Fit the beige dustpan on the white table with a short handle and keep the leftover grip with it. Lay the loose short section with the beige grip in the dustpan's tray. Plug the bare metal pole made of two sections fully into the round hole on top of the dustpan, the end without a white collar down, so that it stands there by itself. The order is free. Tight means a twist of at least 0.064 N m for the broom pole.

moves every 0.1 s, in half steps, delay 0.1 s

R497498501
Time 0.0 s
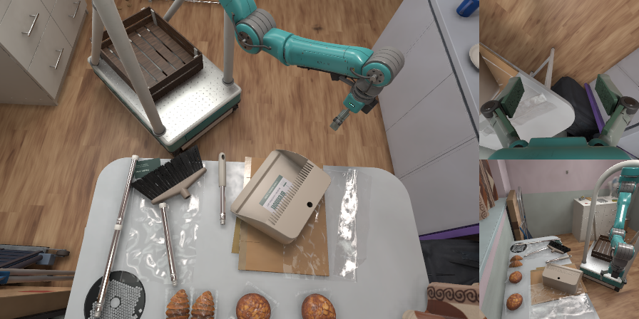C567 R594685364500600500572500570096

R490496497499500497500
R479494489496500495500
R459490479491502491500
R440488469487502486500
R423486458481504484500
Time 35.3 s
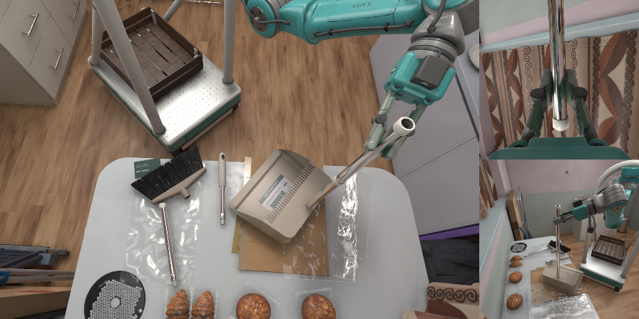C567 R561593293451543424584499445017

R500500504501530498514
R498500504501514498500
hold
hold
hold
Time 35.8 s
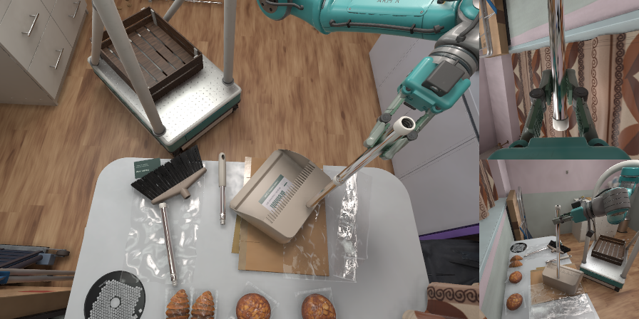C567 R561593294441544432575499434029

hold
hold
hold
R500494500500484500500
R498492499502466501500
R498494499502450501500
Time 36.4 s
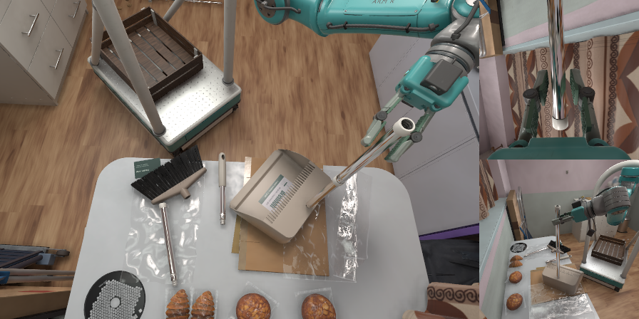C567 R561593294450544426583500444031

R497496501500440500500
R497498501497436501500
R497496501497434501500
R499496502500434500500
R500496500500434500500
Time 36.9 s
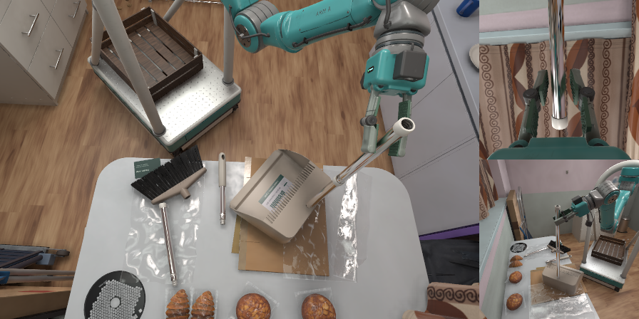C567 R561593294501544410600500502031

R500498500500434500500
R497498501501434498500
R497496501501434498500
R499498502500434500500
R500500500500432500500
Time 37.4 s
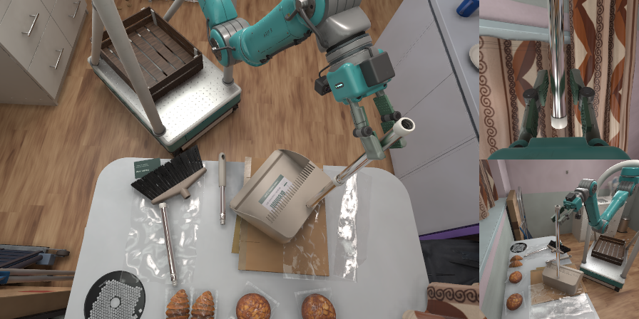C567 R561592294553544428580501560031

R500500500503432499500
R497498501503432499500
R497496501503432499500
R497498501502434501500
R498498504502434501500
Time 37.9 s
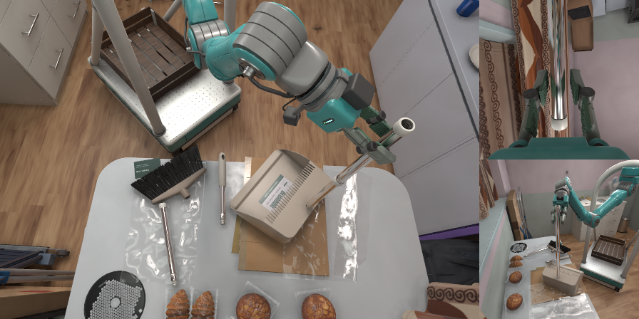C567 R562593294586544473529501596031

R498498504503438499500
R496496503501442498500
R498496504500450500500
R498496504499460502500
R498496504499470502469
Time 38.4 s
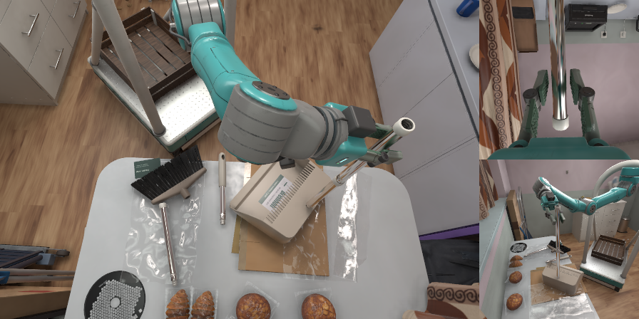C567 R562593294588544519479500598031

hold
hold
R498500504500500500500
hold
hold
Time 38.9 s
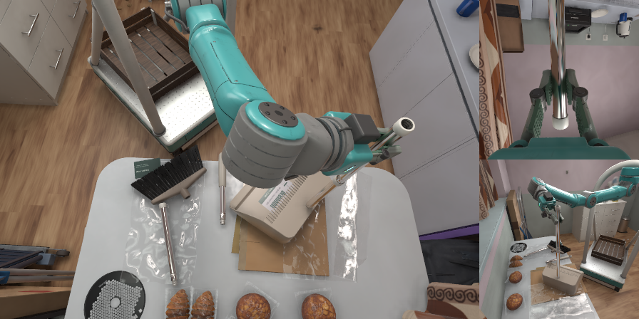C567 R561592294587544525472500596017

R501498503500504500500
R499500502500516500500
R498500504498528499500
R498500504498540499500
R501500503500548500500
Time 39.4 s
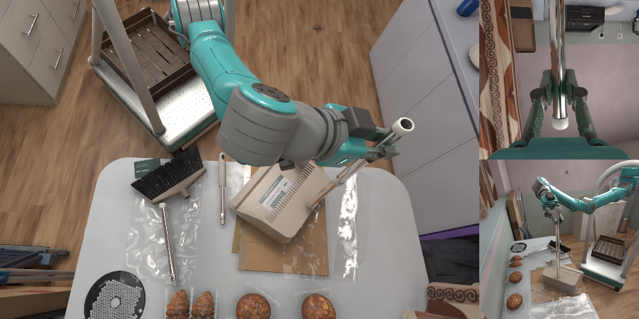C567 R561593294590544507492501600017

R501500503501550498500
R501500503501550498500
R501500503501552498500
R501500503500552500500
R501500503500552500500
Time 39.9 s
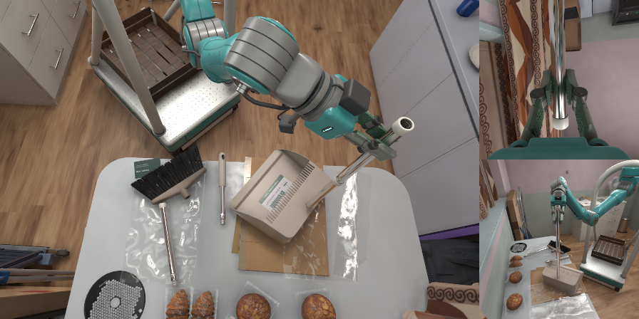C567 R561593294583544465539500592017

R499500502501552498500
R499500502501552498500
R501500503500552500500
R501500503500552500500
R499500502501552498500
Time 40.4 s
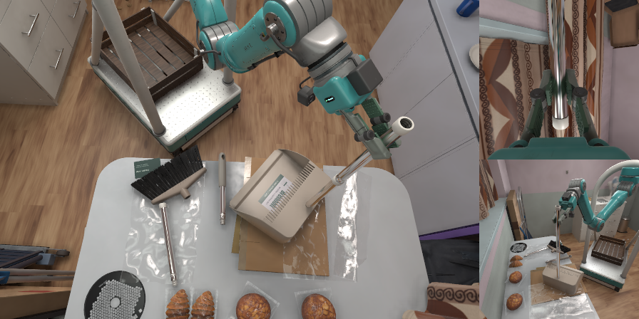C567 R561593294557543430577500563017

R499500502501552498500
R501500503500552500500
R501500503500552500500
R499500502500552500500
R499500502501552498500
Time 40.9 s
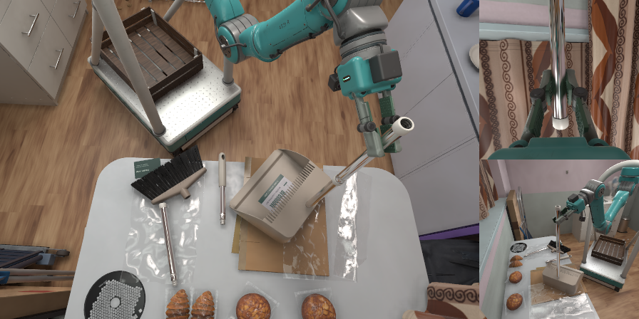C567 R561593293519543412598500521017

R498500504501552498500
R500500504500552500500
R501500503500554500500
R499500502501554498500
R498500504501552498500
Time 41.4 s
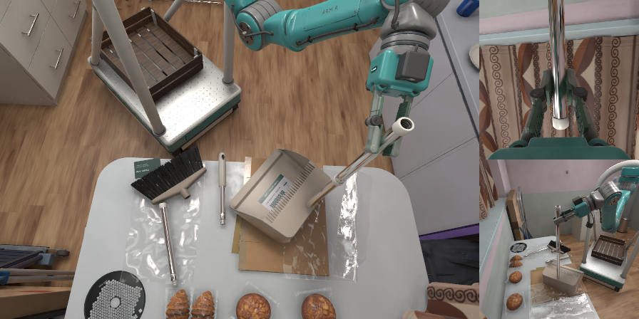C567 R561593293475543414596500472017

R498500504501550498500
R501500503500548500500
R499500502501540498500
R498500504501530498514
hold
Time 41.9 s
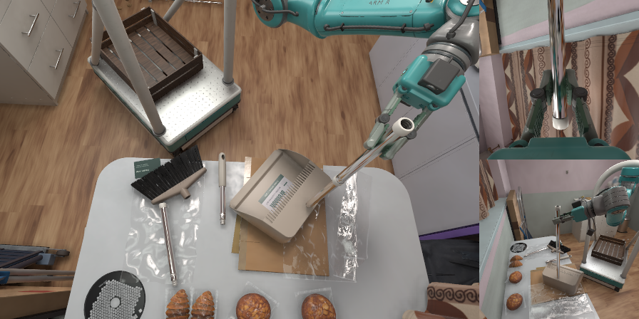C567 R560593294443543430577499436017

R501500503501504498500
hold
R498496504
hold
hold
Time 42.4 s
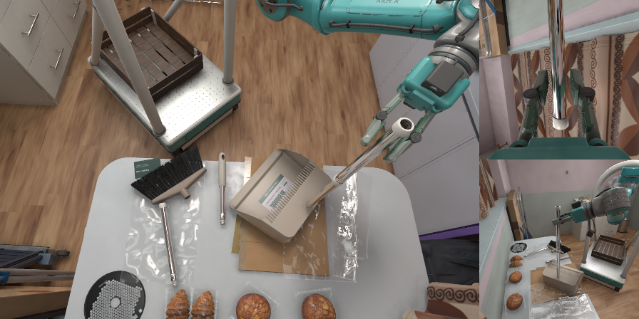C567 R561593294442544432576499435031

hold
R498494499500484500500
R498492499502464501500
R498494499499450502500
R499496502499440502500
R497498501500436500500
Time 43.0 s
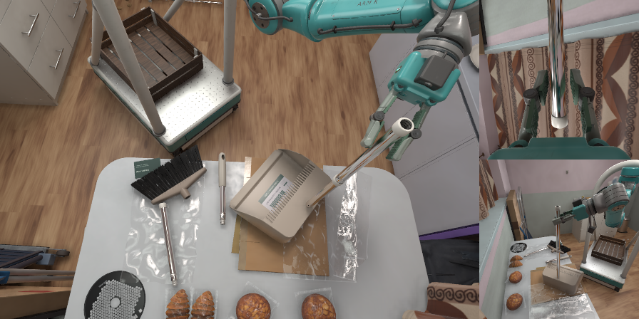C567 R561593294464544418592500460031

R497496501498434499500
R500498500498434499500
R500498500500436500500
R498498499500434500500
R497498501500434500500
